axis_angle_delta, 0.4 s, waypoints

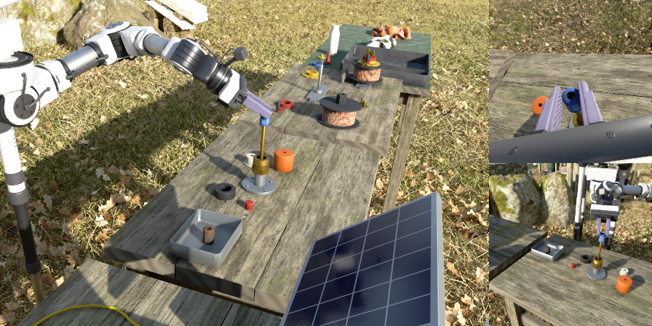R 849 53 211, 84 7 -54, 8 -100 0, 23. Camera 865 -1024 612, -5 89 -45, 99 8 6

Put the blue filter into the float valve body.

position: -0.1 0.0 -7.3; gripper: 1.7
